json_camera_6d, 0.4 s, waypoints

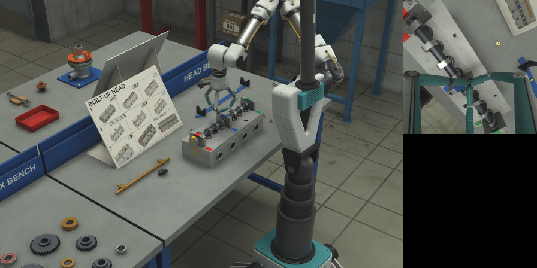R 76 -74 2441, 2 84 55, 21 -54 81, 5, tips 0 -9 167, 8 4 167, -8 5 167. Base. Camera 1388, -2 -84 -54
{"arm": {"position": [0.076, -0.074, 2.441], "rotation": [-0.977, -0.104, 0.186, 0.213, -0.539, 0.815], "gripper": 0.005, "thumb": [0.000, -0.009, 0.167], "index": [0.008, 0.004, 0.167], "middle": [-0.008, 0.005, 0.167]}, "base": [0.000, 0.000, 0.000]}

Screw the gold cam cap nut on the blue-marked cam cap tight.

{"arm": {"position": [0.076, -0.075, 2.441], "rotation": [-0.960, 0.163, -0.227, -0.279, -0.523, 0.805], "gripper": 0.010, "thumb": [0.000, -0.011, 0.167], "index": [0.010, 0.005, 0.167], "middle": [-0.010, 0.006, 0.167]}, "base": [0.000, 0.001, 0.000]}
